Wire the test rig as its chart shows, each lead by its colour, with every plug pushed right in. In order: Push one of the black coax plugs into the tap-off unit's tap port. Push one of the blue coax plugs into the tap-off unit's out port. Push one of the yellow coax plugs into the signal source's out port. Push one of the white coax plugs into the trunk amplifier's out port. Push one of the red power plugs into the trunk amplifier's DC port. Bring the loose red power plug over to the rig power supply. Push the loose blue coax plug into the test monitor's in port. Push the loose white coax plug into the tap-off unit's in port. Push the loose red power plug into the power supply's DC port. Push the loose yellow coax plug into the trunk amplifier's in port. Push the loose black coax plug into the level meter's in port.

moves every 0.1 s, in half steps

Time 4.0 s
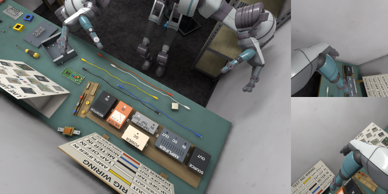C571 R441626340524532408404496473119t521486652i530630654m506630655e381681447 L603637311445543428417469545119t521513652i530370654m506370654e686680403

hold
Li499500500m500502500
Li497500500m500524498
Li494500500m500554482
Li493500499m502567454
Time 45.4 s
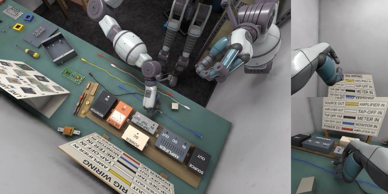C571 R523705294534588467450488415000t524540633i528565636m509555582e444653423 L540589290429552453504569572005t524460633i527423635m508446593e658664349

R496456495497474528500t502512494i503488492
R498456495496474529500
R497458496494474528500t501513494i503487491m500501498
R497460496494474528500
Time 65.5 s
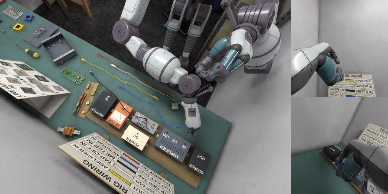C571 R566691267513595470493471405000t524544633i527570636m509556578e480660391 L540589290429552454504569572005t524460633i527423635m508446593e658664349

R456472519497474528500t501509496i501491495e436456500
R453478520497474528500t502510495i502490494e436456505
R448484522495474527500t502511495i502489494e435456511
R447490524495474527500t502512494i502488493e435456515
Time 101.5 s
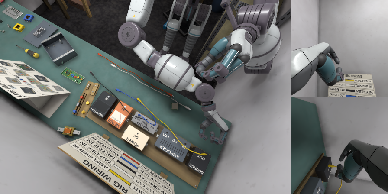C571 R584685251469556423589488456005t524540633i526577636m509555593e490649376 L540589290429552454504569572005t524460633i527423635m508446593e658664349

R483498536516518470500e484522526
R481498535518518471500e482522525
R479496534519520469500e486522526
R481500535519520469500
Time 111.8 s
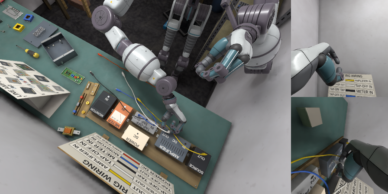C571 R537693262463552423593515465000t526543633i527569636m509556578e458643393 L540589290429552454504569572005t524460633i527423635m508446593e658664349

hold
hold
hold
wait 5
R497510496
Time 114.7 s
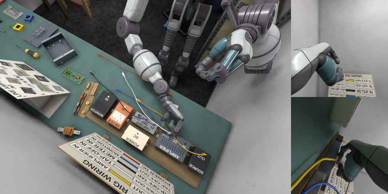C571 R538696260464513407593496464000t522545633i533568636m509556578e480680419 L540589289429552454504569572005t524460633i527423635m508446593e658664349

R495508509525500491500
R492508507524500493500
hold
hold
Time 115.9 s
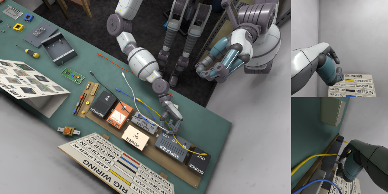C571 R536697261465526410593497463000t523544634i527569637m509556578e468669413 L540589290429552453504569572005t524460633i527423635m508446593e658664349

Ri501492496
Rt502506497
hold
hold
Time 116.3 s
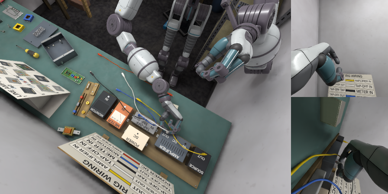C571 R536697261466526410593497463000t523544634i527569637m509556578e468669413 L540589290429552453504569572005t524460633i527423635m508446593e658664349

Rt502506498
hold
hold
Ri501493497
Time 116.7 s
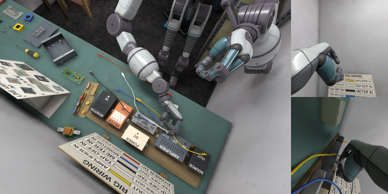C571 R536697261465526410593497463000t523544634i527569637m509556578e468669413 L540589290429552454504569572005t524460633i527423635m508446593e658664349

hold
hold
hold
hold
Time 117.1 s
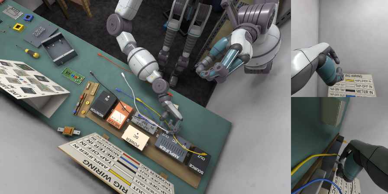C571 R536697261465526410593497463000t523544634i527569637m509556578e468669413 L540589290429552454504569572005t524460633i527423635m508446593e658664349

hold
R500500500t502507497i502492496m500500501
R500502500t502512494i502487493m500499502
R500504500t503517492i503483490
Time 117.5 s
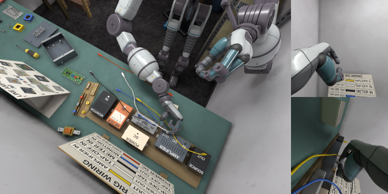C571 R536697261465526410593497463000t523544634i527569637m509555580e468669413 L540589290429552454504569572005t524460633i527423635m508446593e658664349

R500508500m499500500
R500512500m500501499
R497516501i502482489
R496520503
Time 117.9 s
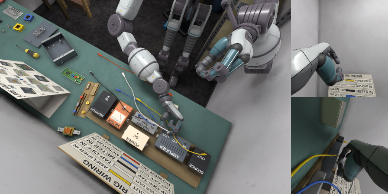C571 R537698261465526410593496463000t522546634i529569637m509556579e469670413 L540589290429552453504569572005t524460633i527423635m508446593e658664349

R495522502
R496522500
R496522498
hold
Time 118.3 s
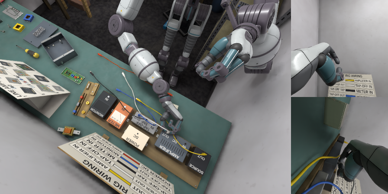C571 R537699261466526410593496463000t521546634i527569637m509556579e470671414 L540589290429552453504569572005t524460633i527423635m508446593e658664349

R496516500
R496512500
R496508500
hold
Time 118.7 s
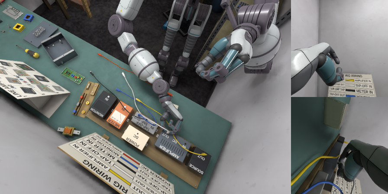C571 R537699261466526410593496463000t521546634i527569637m509556579e470671413 L540589290429552454504569572005t524460633i527423635m508446593e658665349

hold
hold
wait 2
Rt505514492i503484490
Rt504506496i502493494m500499505
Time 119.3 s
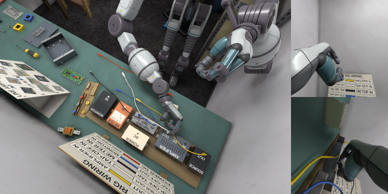C571 R537699261466526410593496463000t521546634i527569637m509556579e470671413 L540589290429552453504569572005t524460633i527423635m508446593e658664349

Rt503497499i499503497m500499510
Rt502494500i498507498m499500509
R497508501i498508499m499500508
Rm500499505
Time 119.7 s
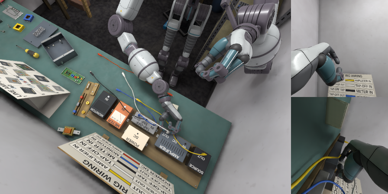C571 R536700261465526410593496463003t524541633i527574634m508555589e469671414 L540589290429552454504569572005t524460633i527423635m508446593e658664349

Ri499505501m500500502
Ri499503501m500500502
Rm500500501
R502500501
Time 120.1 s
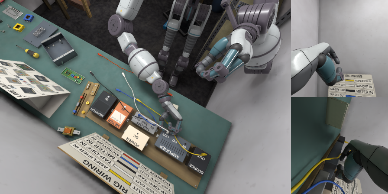C571 R536700261465526410593497463007t524539633i526579635m508555593e470671414 L540589290429552453504569572005t524460633i527423635m508446593e658664349

R502498505i499500500
R505494512i500499500
R508490523
R513482534i500498500
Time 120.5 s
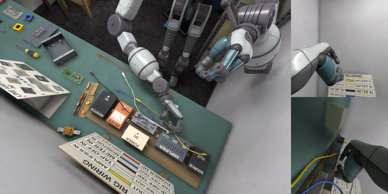C571 R537699264465526410593497463006t524539633i526578635m509554593e468671415 L540589289429552454504569572005t524460633i527423635m508446593e658664349

R518474543501500498500
R518468551502502496500
R517468550502506492500
R514472546506510485500
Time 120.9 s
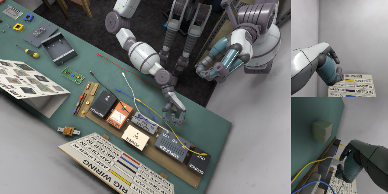C571 R541693273465528411592495462006t524539633i526577636m509554593e465671420 L540589290429552454504569572005t524460633i527423635m508446593e658664349

R507480538507512479500e502514526
R501488532510516473500
R498496529510518469500
R499496527511518467500
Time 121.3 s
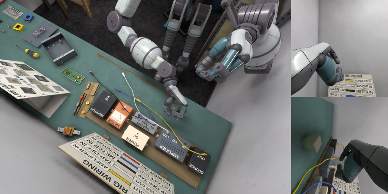C571 R541690281462541417586482452006t524539633i526577636m509554593e467675425 L540589290429552454504569572005t524460633i527423635m508446593e658664349

R499496527511518467500
R498498526511518467500
R498498526511518467500
R498498526512520468500
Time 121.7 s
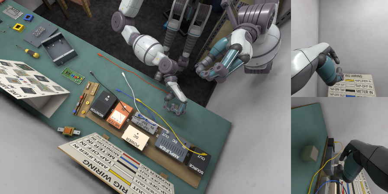C571 R541690287464556425573467440006t524539633i526577636m509554593e472680431 L540589290429552454504569572005t524460633i527423635m508446593e658664349

R498496526512520468500
R498498526512520468500
R498498526511518467500
R495498527510518469500
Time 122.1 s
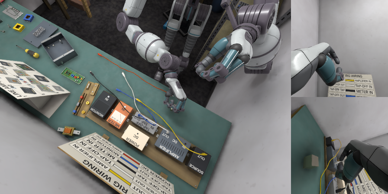C571 R540690292469570436555458428006t524539633i526577636m509554593e478685437 L540589290429552454504569572005t524460633i527423635m508446593e658664349

R495496527510518469500
R496498525512518468500
R496498525512518468500e527516521
R495498527512520468500e527516521
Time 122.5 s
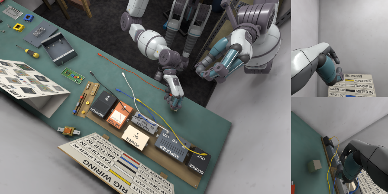C571 R540690298479581445536454418006t524539633i526577636m509554593e484689442 L540589290429552454504569572005t524460633i527423635m508446593e658664349

R495500527512520468500
R495502527512518468500
R494506528510518469500
R494510528510518469500
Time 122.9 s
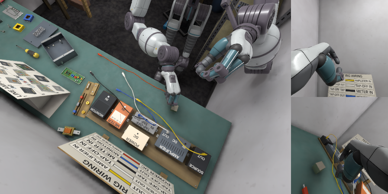C571 R539690304492589454514456411006t524539633i526577636m509554593e490693447 L540589290429552454504569572005t524460633i527423635m508446593e658664349

R493518530512520468500
R495520531512520468500
R494526533512518468500
R494528533512518468500
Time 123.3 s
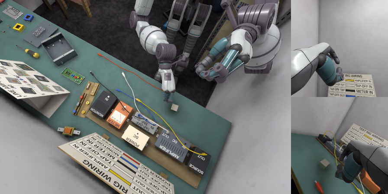C571 R539694311507592462493463407006t524539633i526577636m509554593e497696455 L540589290429552454504569572005t524460633i527423635m508446593e658664349

R491528534512518468500
R493528535511518467500
R494528533511518467500
R496528534512520468500
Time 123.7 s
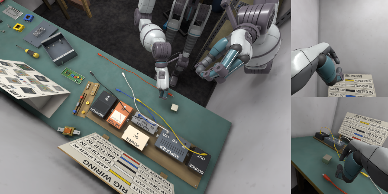C571 R538700318525592468474475407006t524539633i526577636m509554593e504698463 L540589290429552454504569572005t524460633i527423635m508446593e658664349

R493528535512520468500
R493530535512518468500e515502540
R494528533511516472500e486496535
R494524528509514475500e480496530
